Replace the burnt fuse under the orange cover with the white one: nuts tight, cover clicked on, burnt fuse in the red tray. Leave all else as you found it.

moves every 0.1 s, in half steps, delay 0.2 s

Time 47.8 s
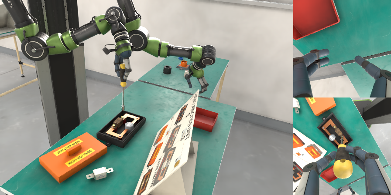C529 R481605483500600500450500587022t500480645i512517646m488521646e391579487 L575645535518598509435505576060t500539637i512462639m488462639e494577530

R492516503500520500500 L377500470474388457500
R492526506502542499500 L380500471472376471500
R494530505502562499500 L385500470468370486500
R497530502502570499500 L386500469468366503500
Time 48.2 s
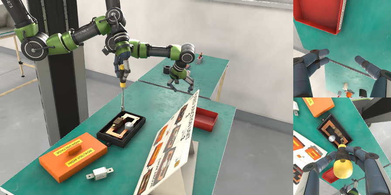C529 R480607483500600500456500590022t500480645i512517646m488521646e391579487 L556645530536592515409532525060t500539637i512462639m488462639e470583533

R497528500502564499500 L385500470471368518500
R497522500502546499500 L381500468476374532500
R496516501502530499500 L378500467482384543500
R496510501 L377500466486398549500
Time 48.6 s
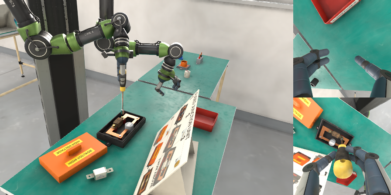C529 R480612483501600501491499600022t500480645i512517646m488521646e394578488 L537646526520595523418529451060t500539637i512462639m488462639e456583536

Rm500474488 L376500469491414553500
R497502500500502500500 L383500468496432552500
R498500501 L391502472498448546500
L409500477501460532500
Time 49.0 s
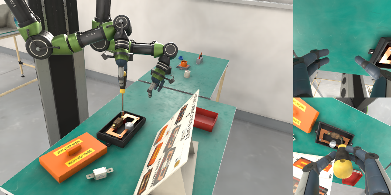C529 R479614483501600501500499600022t500480645i512517646m488520646e395578488 L516646520482597517453507412060t500539637i512462639m488462639e449583536

L423500482501466519500
L443500487500476507500
L460500492500484503500
hold
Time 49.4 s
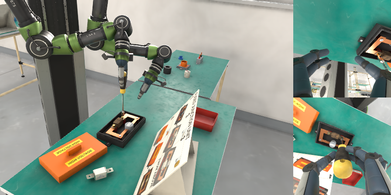C529 R480614483501600501501499600022t500479645i512517646m488520646e396577488 L501646516461592510475501403060t500539637i512462639m488462639e443582537

L489498498500496500500
L494500499500498500500
hold
hold
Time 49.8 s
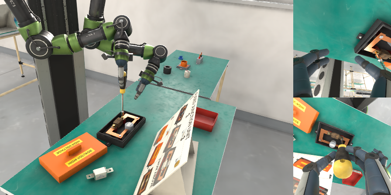C529 R479614483501600501501499600022t500479645i512517646m488520646e396577488 L497646515460591508480500402060t500539637i512462639m488462639e438580537

hold
R494500499
R495502496497500500500
R495510496
R496516498497492500500 L498498501
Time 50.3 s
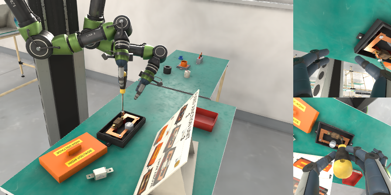C529 R479614483501600501501499600022t500479645i512517646m488520646e396577488 L497646515460591508481500402060t500539637i512462639m488462639e438580537

R496516498500452500500
R496508498500404500500
R495508496500368500500
R495506496500350500500
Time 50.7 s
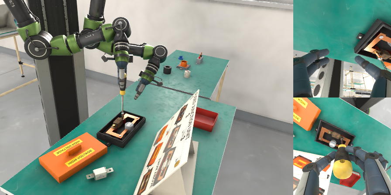C529 R480616483501600501487500599022t500479645i512516646m488520646e394578488 L497646515460591508481500402060t500539637i512462639m488462639e438580537

R498506497499344498500
R500506497499352498500
R500506497499392496500
R502506499500440497500
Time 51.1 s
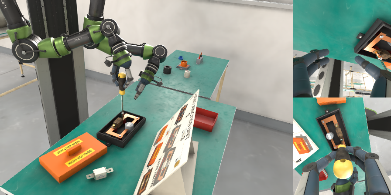C529 R479616482499600501418499557022t500479644i512516646m488520646e383581485 L497646515460591508481500402060t500539637i512462639m488462639e438580537

hold
hold
hold
hold
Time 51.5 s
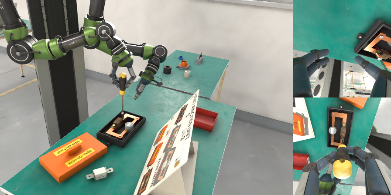C529 R480616482501600501403500525022t500479645i512516646m488520646e379582484 L497646515460591508481500402060t500539637i512462639m488462639e438580537

R494496499
R494488499498508501500
R494488502500550503500
R495490504501596502500
R496494505500634500500
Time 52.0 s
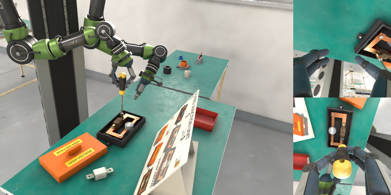C529 R480615482500600501404500527022t500479645i512516646m488520646e379582484 L497646515460591508481500402060t500539637i512462639m488462639e438580537

R496496505499650498500
R498496504497656500500
R498496504497648500500
R498504501497608500500
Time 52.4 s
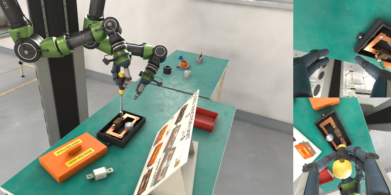C529 R479615483500600502446498584022t500479645i512516646m488520646e385581486 L497646515460591508481500402060t500539637i512462639m488462639e438580537

R498512501498552501500
R497514500498474501500
R496508498501408502500 L496498501
R495506496501366502500
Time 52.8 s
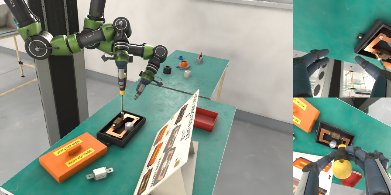C529 R479615483501600501498499600022t500479645i512516646m488520646e395578488 L497646515460591508481500402060t500539637i512462639m488462639e438580537

R496506495500348500500
R499506496499344498500
R500504497498350497500
R500496497499392496500
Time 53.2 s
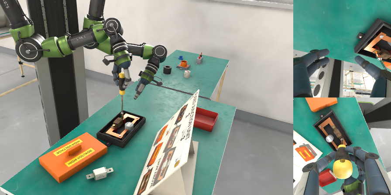C529 R479616483499600502433498574022t500479645i512516646m488520646e386580486 L497646515460591508481500402060t500539637i512462639m488462639e438580537

R500488500500448497500
R497488500502524499500
R497490502500588500500
R495494504500630500500
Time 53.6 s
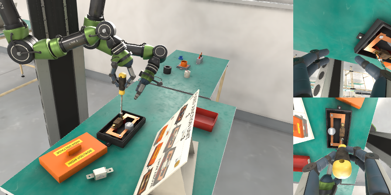C529 R480615482499600501404499529022t500479645i512516646m488520646e380582484 L497646515460591508481500402060t500539637i512462639m488462639e438580537

R496496505499650498500
R498496504499656498500
R498498504497648500500
R498504501497608500500
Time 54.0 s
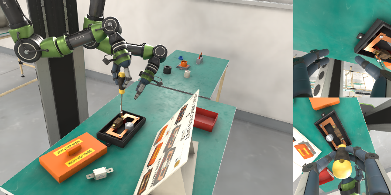C529 R479614483500600502445498584022t500479645i512516646m488520646e385581486 L497646515460591508481500402060t500539637i512462639m488462639e438580537

R498512501496552501500
R497512500498474501500
R496508498500408503500
R495506496501366502500
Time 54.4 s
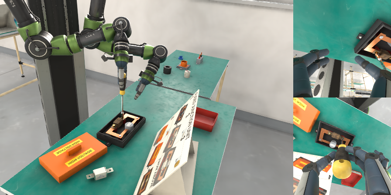C529 R479615483501600501497499600022t500479645i512516646m488520646e394578488 L497646515460591508481500402060t500539637i512462639m488462639e438580537

R496506495500348500500t500525490i500479491m500475488
R499506496499344498500
R500506497499350498500
R502506499499392496500
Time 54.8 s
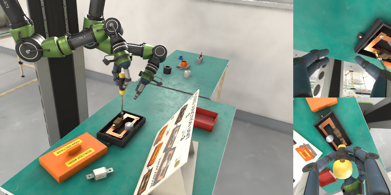C529 R479616483499600502433498574022t500479645i512516646m488520645e386580486 L497646515460591508481500402060t500539637i512462639m488462639e438580537

hold
R499506498500476497500
hold
hold
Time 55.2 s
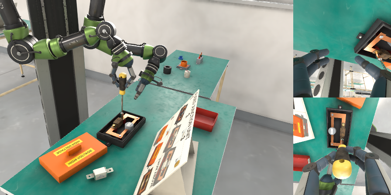C529 R480615482500600500404500527022t500479645i512516646m488520645e380582484 L497646515460591508481500402060t500539637i512462639m488462639e438580537

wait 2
R496496501
R496488501500508500500
R494488502500548500500
R494488502500596500500
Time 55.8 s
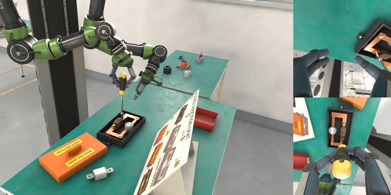C529 R480615482500600500403500525022t500479645i512516646m488520645e380582484 L497646515460591508481500402060t500539637i512462639m488462639e438580537

R495494504500632500500
R496496505499650498500
R498496504497656500500
R498498504497648500500
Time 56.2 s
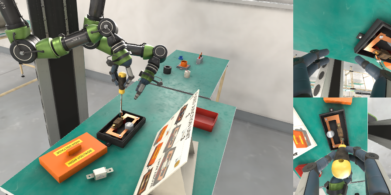C529 R479614482499600501421499562022t500478645i512516646m488519645e383581485 L497646515460591508481500402060t500539637i512462639m488462639e438580537

R500504503497608500500
R498512501498552501500
R497514500498474501500
R496508498498408501500
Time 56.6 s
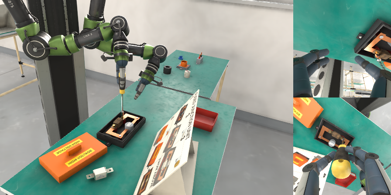C529 R479614483501600501491499600022t500478645i512516646m488519645e394578488 L497646515460591508481500402060t500539637i512462639m488462639e438580537

R495506496498366501500
R496506495500348500500
R499506496500344500500
R500504497499350498500
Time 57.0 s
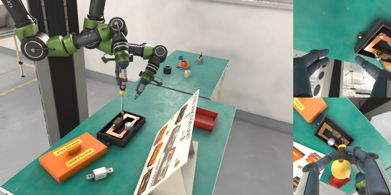C529 R479615483500600501461500592022t500478645i512516645m488519645e389580487 L497646515460591508481500402060t500539637i512462639m488462639e438580537

R500496497500392497500
R500488497500448497500
R497488500500526497500
R497488502499588498500
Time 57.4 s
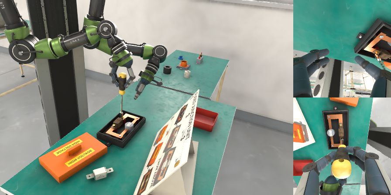C529 R480615482499600500406499534022t500478645i512516646m488519645e380582484 L497646515460591508481500402060t500539637i512462639m488462639e438580537

R495494504500630500500t500527489
R496496505499648498500
R498496504499656498500
R498498504497650500500
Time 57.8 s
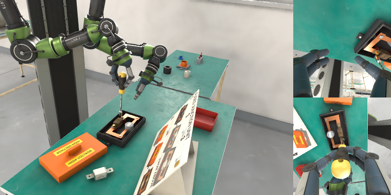C529 R479614482499600501421499562022t500478645i512516645m488519645e383581485 L497646515460591508481500402060t500539637i512462639m488462639e438580537

R500504503497608500500
R498512501497552500500
R497514500498472501500
R496508498498408501500
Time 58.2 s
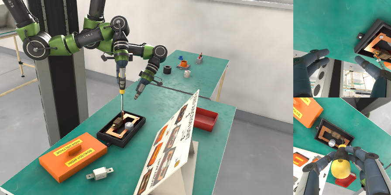C529 R479614483501600501491499600022t500478645i512516645m488519645e394578488 L497646515460591508481500402060t500539637i512462639m488462639e438580537

R495506496500366503500
R495506496500350500500
R498506497500344500500
R500504497500352497500
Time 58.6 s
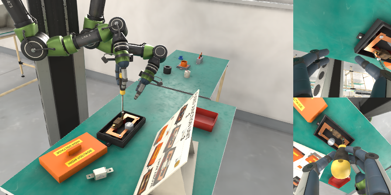C529 R479615483500600501460499592022t500478645i512516645m488519645e389580487 L497646515460591508481500402060t500539637i512462639m488462639e438580537

R502496496500392497500
R500488497500448497500
R497488500500524497500
R495488504499588498500
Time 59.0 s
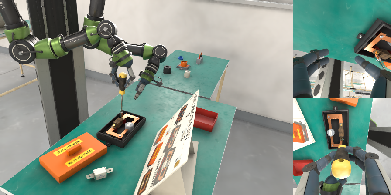C529 R480615482499600500406499535022t500478645i512516645m488519645e380582484 L497646515460591508481500402060t500539637i512462639m488462639e438580537

R494494505500630500500
R496496505499650498500
R498496504499656498500
R500498503497648500500
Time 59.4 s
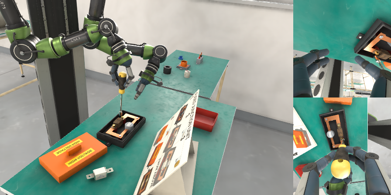C529 R479614482499600501421499562022t500478645i512516645m488519645e383581485 L497646515460591508481500402060t500539637i512462639m488462639e438580537

R498504501497608500500
R498512501497552502500
R497512500498474501500
R496508498498408501500
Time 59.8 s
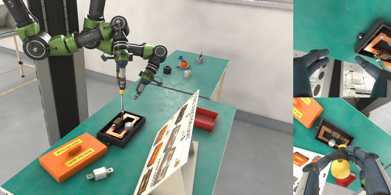C529 R479614483501600501491499600022t500478645i512516645m488519645e394578488 L497646515460591508481500402060t500539637i512462639m488462639e438580537

R495506496500366500500
R495506496500348500500
R499506496500344500500
R502504496499352498500
